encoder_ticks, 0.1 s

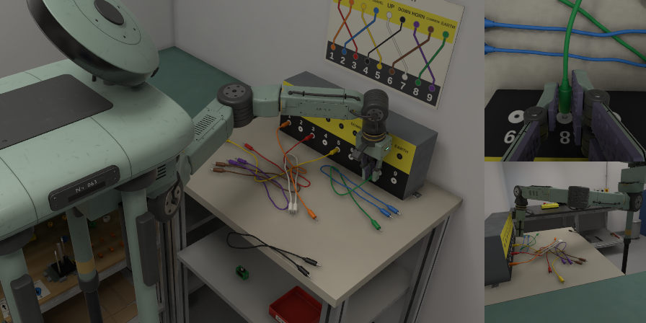R joints -22 99 89 75 -89 -86 -54, 860 -175 63, 21 0 -98, 1 100 0, 12. Torso joints 619. Base. Camera -312 -833 997, 57 58 -58, 73 -68 3
1803,3179,3060,2906,1036,1071,1434,12,619,0,0,2048

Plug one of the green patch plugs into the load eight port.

1814,3176,3061,2880,1039,1071,1448,0,619,0,0,2048
